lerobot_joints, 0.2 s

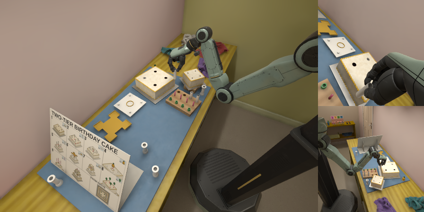R joints -20 26 117 20 -108 -19, 564 270 209, 1 2 -100, 62 79 2, 7, tips 19 43 148, 32 70 150, 7 69 149, -14 51 68. Torso joints 618. Base. Camera -168 654 790, 62 -23 -75, -35 -94 -1
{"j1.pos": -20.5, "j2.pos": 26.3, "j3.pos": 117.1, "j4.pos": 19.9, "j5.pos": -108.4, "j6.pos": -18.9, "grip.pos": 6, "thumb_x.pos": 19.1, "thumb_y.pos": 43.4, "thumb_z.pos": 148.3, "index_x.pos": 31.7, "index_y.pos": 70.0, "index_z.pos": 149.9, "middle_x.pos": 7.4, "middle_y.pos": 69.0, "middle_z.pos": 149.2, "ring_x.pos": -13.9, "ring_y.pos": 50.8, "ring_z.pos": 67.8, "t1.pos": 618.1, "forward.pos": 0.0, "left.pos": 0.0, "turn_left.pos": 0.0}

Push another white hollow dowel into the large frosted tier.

{"j1.pos": -21.8, "j2.pos": 31.7, "j3.pos": 108.4, "j4.pos": 17.1, "j5.pos": -104.0, "j6.pos": -17.4, "grip.pos": 0, "thumb_x.pos": 23.1, "thumb_y.pos": 71.4, "thumb_z.pos": 136.3, "index_x.pos": 27.7, "index_y.pos": 55.2, "index_z.pos": 144.1, "middle_x.pos": 7.3, "middle_y.pos": 57.1, "middle_z.pos": 143.3, "ring_x.pos": -13.8, "ring_y.pos": 50.8, "ring_z.pos": 67.4, "t1.pos": 618.1, "forward.pos": 0.0, "left.pos": 0.0, "turn_left.pos": 0.0}
